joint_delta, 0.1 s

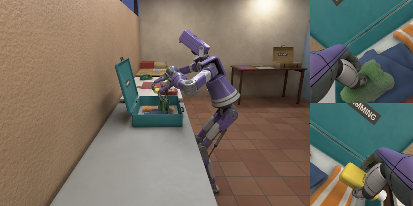R joints 86 50 -66 131 32 -89 71, 491 -130 204, 14 0 -99, 99 0 14, 44, tips 15 17 124, 21 77 125, 4 77 125, -13 76 122. L joints 90 54 -70 136 45 -91 75, 432 141 185, -6 0 -100, -100 -1 6, 5, tips 17 -39 124, 20 -60 126, 4 -58 125, -13 -53 122. Torso joints 427. Base. Camera 454 1949 683, 3 -96 -28, -100 -2 -2

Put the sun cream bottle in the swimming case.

R499500499499499501500485t501518497i500489498m500496499r501496499 L485502471495482517509495t501472486i499519492m500508496r500500499 T501 B500500500
